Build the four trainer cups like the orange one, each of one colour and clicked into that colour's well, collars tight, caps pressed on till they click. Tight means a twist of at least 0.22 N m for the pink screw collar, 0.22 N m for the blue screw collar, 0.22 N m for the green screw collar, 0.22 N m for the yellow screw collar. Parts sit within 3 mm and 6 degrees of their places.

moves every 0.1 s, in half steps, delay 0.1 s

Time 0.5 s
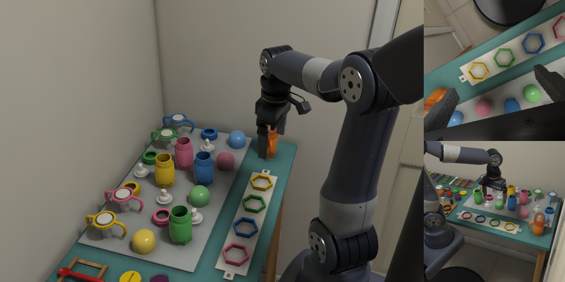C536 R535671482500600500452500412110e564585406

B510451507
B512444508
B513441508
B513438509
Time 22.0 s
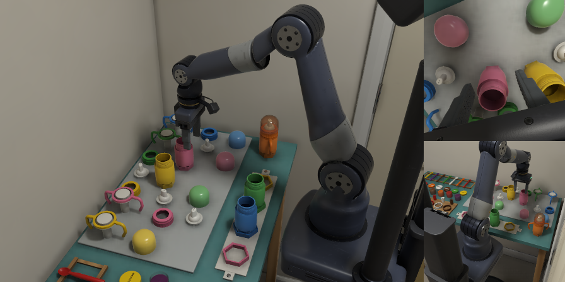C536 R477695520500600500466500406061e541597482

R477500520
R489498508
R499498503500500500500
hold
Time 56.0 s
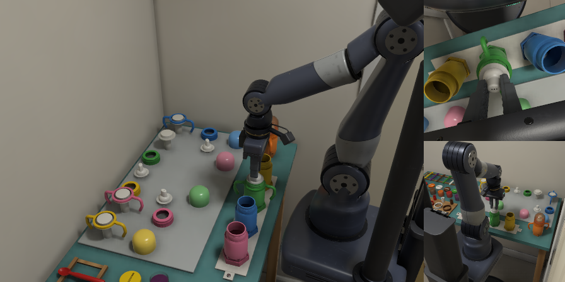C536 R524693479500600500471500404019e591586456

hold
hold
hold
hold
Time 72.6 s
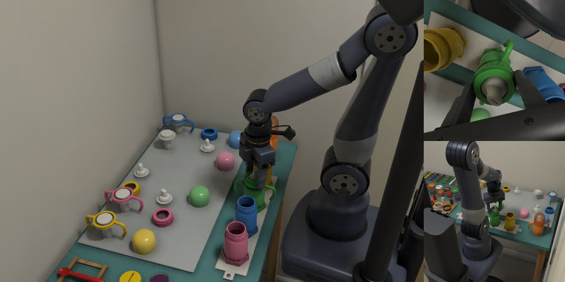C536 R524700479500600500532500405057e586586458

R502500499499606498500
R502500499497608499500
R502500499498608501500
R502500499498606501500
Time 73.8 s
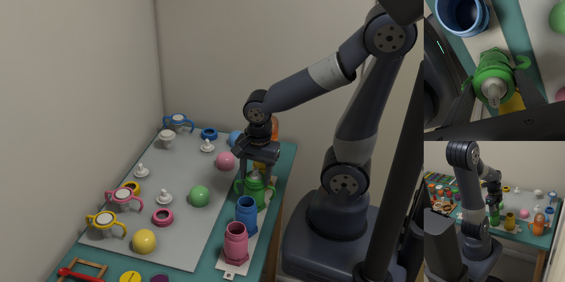C536 R525700479500600500419500558057e586586458

R500502500500608500500
R500502500498606501500
R500500500498600501500
R500500500500562500500
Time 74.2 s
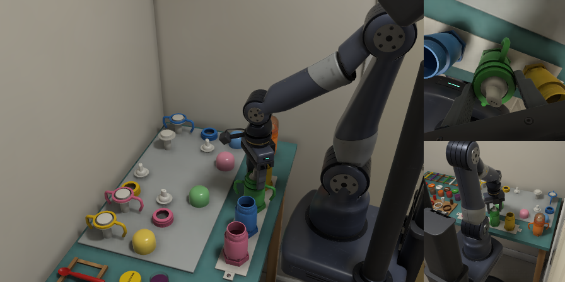C536 R525700479500600500476500597057e585586458

R500500500500524500500
hold
hold
R500500500500500500508
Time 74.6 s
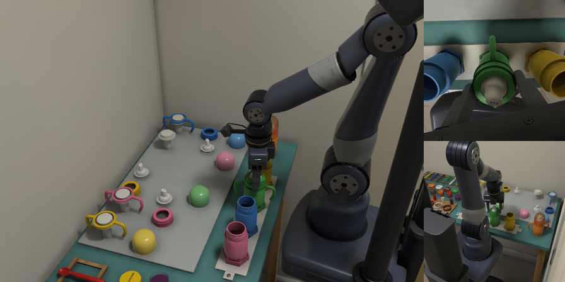C536 R525700479500600500504500600057e585586458

hold
hold
hold
R501500502500492500500
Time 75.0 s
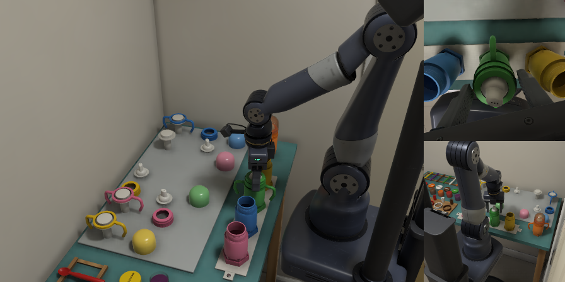C536 R524700479500600501504499600065e585586458

R501500502500456500500
R500500500500418500500
R500500500500400500500
R500500500500398500500
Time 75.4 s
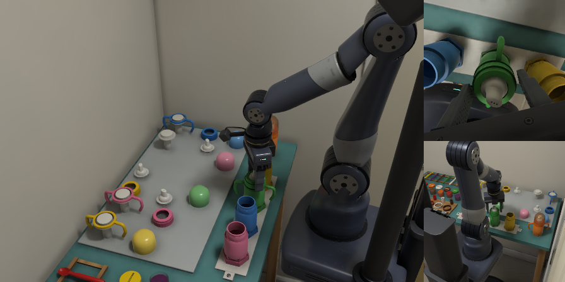C536 R525700479500600500472500596065e585586458

R501500502500394500500
R501500502500396500500
R500500500500396500500
R500500500500396500500
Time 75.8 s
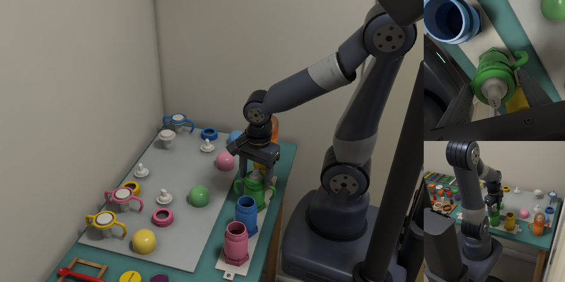C536 R525700479500600500413500549065e585586458

R500500500500396500500
R501500502500396500500
R501500502500396500500
R500500500500396500500
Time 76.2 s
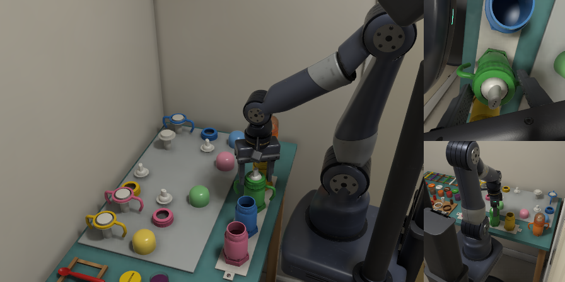C536 R525700479500600500404500473065e585586458

R500500500500396500500
R500500500500396500500
R501500502500396500500
R501500502501398502500
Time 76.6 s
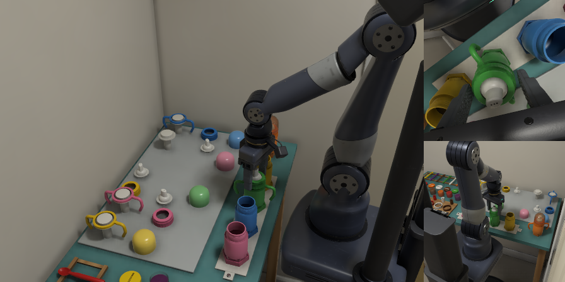C536 R524701478500600499451500413065e585586458

R500498500501396502500
R500498500502396499500
R501500502502396499500
R501500502500398500500
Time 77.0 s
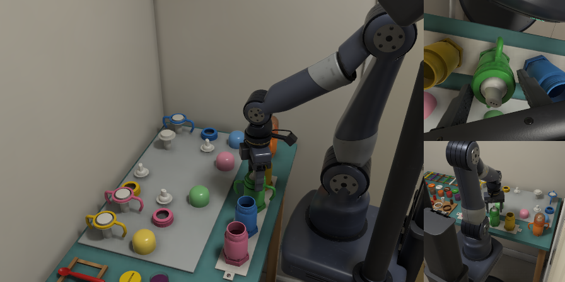C536 R524700478500600500526500403065e585586458

R500500500500416500500
R500500500500438500500
R500500500500460500500
R501500502500478500500
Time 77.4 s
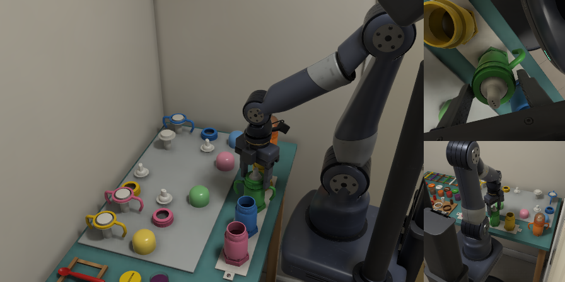C536 R524700478500600500579500438065e585586458

R501500502500488500500
hold
hold
R500500500500500500487
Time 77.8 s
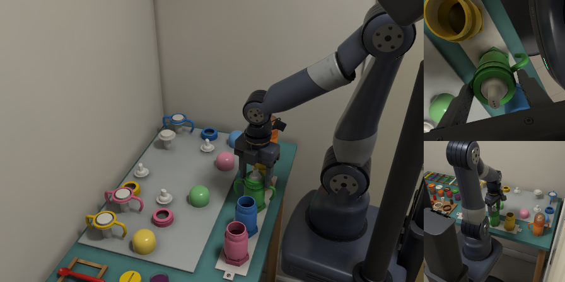C536 R525700478500600500585500447065e585585458

hold
hold
hold
R501500502500508500500
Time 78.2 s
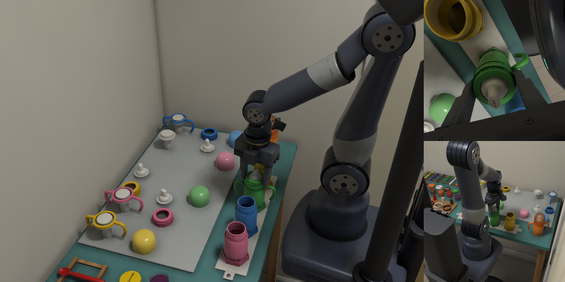C536 R524701478500600500585500447057e585585458

R501500502500544500500
R501500502500584500500
R501502502500602500500
R503502501500604500500
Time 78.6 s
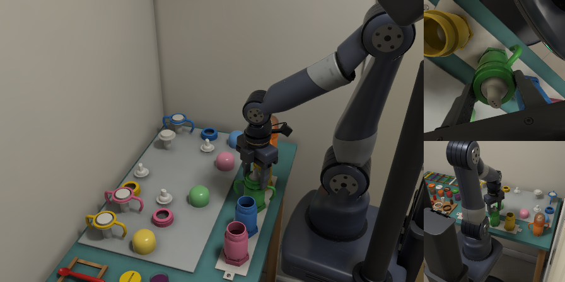C536 R524701479500600500556500417057e585585458

R503502501500604500500
R503502501500606500500
R503502501500604500500
R503502501500604500500
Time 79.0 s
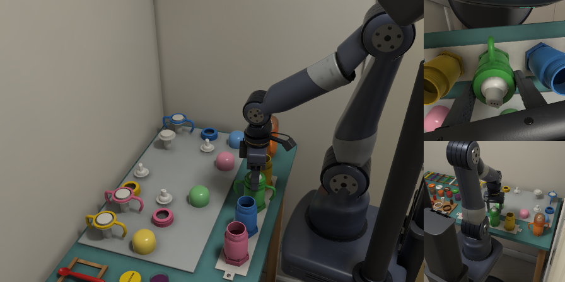C536 R524701479500600500481500402057e585585458

R502502499500604500500
R502502499498604501500
R502502499498604501500
R502502499498606501500
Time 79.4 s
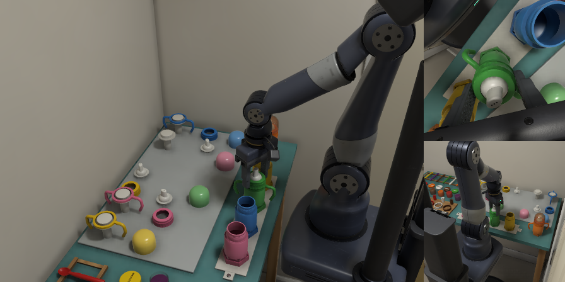C536 R524701479500600500417500444056e585585458

R502502499498604501500
R502502499498606501500
R502502499498604501500
R502502499498604501500
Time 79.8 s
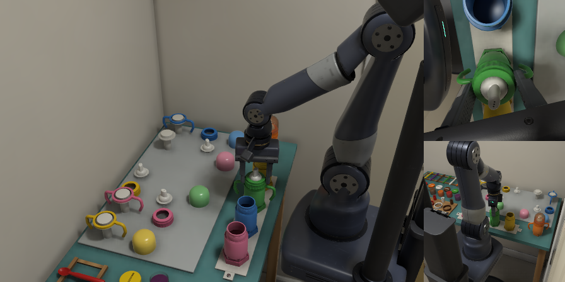C536 R525701479500600500402500519057e585585458

R500502500498594501500
R500502500500578500500
R500502500500566500500
R500502500500554500500
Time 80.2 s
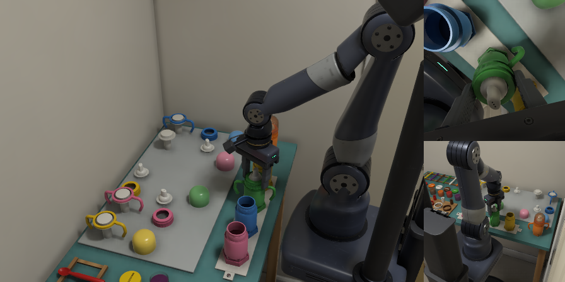C536 R525701479500600500434500575056e585585458

R500502500500544500500
R500502500500534500500
R500502500500520500500
hold
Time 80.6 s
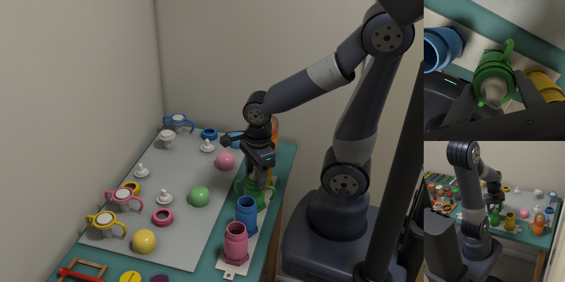C536 R525701479500600500460500592056e585585458

hold
R500502500500532500500
R500502500500562500500
R500502500500556500500
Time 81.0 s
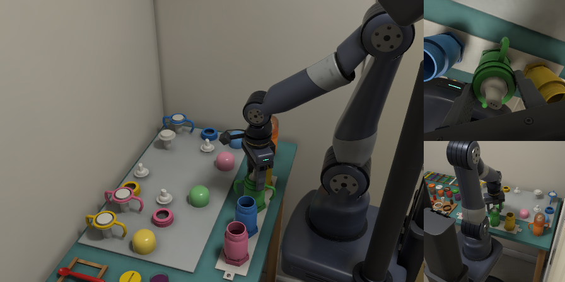C536 R525701479500600500476500597056e585585458

R500502500500540500500
R500500500500524500500
hold
hold
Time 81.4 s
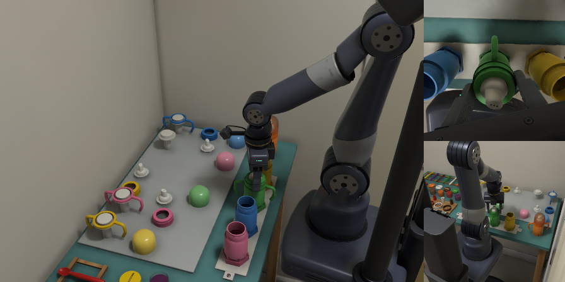C536 R525701479501600500499500600057e584585459

R500500500498504501511
hold
R500500500500502500500
hold
